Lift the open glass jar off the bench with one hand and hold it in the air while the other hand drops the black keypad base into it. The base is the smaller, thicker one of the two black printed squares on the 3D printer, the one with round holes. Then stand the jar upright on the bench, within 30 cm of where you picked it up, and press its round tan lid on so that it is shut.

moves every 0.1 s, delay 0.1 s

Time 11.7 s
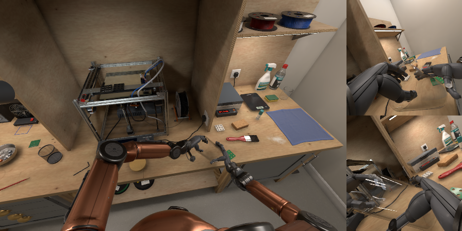C545 R559691365408512538539500592080t512469589i518610590m503610591r489611588e611642267 L545680367564576505453545424040t513487605i518435605m503434605r490434602e448617313

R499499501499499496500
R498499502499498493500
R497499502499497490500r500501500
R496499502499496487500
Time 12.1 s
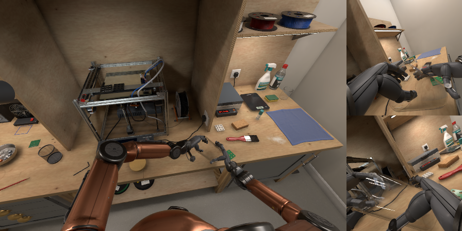C545 R558691366409520536537498593080t512469589i518610590m503610591r489610588e612640267 L545680367564576505453545424040t513487605i518435605m503434605r490434602e448617313

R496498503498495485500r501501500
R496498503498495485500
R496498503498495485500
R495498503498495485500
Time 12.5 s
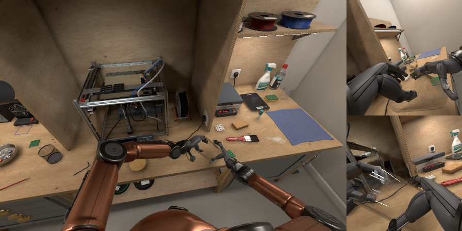C545 R557691366412537530530493595080t512469589i518610590m503610591r490611588e614636269 L545680367564576505453545424040t513487605i518435605m503434605r490434602e448617313

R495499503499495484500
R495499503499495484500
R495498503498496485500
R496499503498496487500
